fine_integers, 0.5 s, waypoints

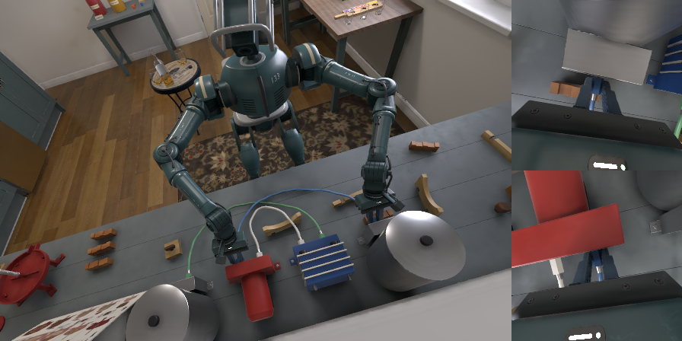R 660 -266 61, 41 -1 -91, -1 -100 0, 19. L 657 227 64, 40 1 -92, 0 -100 -1, 19. Base. Camera 883 -99 880, -58 -2 -82, 23 95 -19
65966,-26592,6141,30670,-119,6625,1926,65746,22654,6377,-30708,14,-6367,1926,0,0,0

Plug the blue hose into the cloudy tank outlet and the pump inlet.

66561,-26548,6122,30592,-40,6934,27,66611,22720,6313,-30705,-21,-6822,23,77,-1,-2
